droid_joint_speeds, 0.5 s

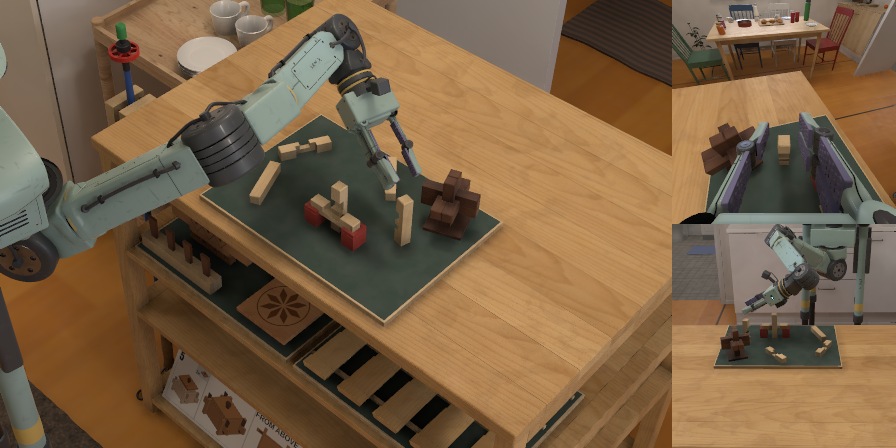R joints 45 123 -107 83 77 -113 -60, 772 -240 161, -8 -84 -54, -100 10 -1, 37. Torso joints 591. Base. Camera -163 -1250 1380, 44 56 -70, 79 -61 1

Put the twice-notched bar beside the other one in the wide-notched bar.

[0.38, -0.19, 0.53, -0.36, 0.63, 0.25, -0.37, 0.69, 0.000, 0.000, 0.000, 0.000]
